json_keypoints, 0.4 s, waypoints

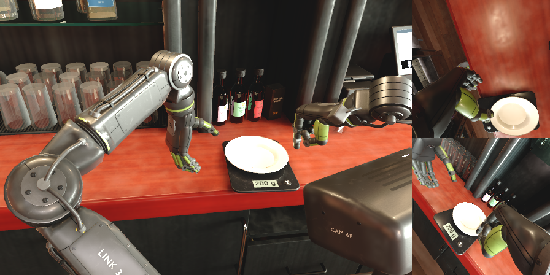R 405 -47 1230, 15 15 -98, 90 39 20, 0, tips 21 45 80, 18 48 124, 6 44 75, -10 40 67, -22 38 60. L 450 169 1208, 26 -71 -66, 23 -62 75, 72, tips 15 -4 124, 21 -90 126, 4 -91 126, -13 -90 122, -28 -91 109. Camera -146 256 1628, 83 -13 -55, -14 -99 3
{"right": {"points": [387.4, -65.4, 1347.6, 396.3, -51.2, 1228.4, 414.3, -43.3, 1232.3], "thumb": [21.3, 44.5, 80.3], "index": [17.6, 47.8, 124.5], "middle": [5.7, 43.7, 74.8], "ring": [-10.2, 40.4, 66.5], "little": [-22.1, 38.4, 59.7]}, "left": {"points": [418.7, 253.7, 1286.6, 460.0, 140.4, 1242.3, 439.2, 196.9, 1173.3], "thumb": [15.1, -3.6, 124.4], "index": [20.7, -89.8, 125.8], "middle": [3.7, -90.5, 125.6], "ring": [-12.6, -89.6, 121.6], "little": [-27.6, -90.6, 108.8]}}

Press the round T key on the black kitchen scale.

{"right": {"points": [375.8, -72.1, 1283.5, 390.3, -48.1, 1166.4, 405.9, -37.0, 1172.4], "thumb": [22.0, 44.3, 80.9], "index": [16.9, 48.7, 124.9], "middle": [5.7, 43.7, 74.7], "ring": [-10.2, 40.3, 66.8], "little": [-22.2, 38.6, 60.4]}, "left": {"points": [406.5, 278.4, 1310.7, 448.4, 163.1, 1272.2, 428.4, 217.3, 1199.7], "thumb": [15.2, -2.9, 124.3], "index": [20.6, -90.3, 125.7], "middle": [3.8, -91.3, 125.6], "ring": [-12.6, -91.4, 121.2], "little": [-27.8, -92.3, 108.1]}}
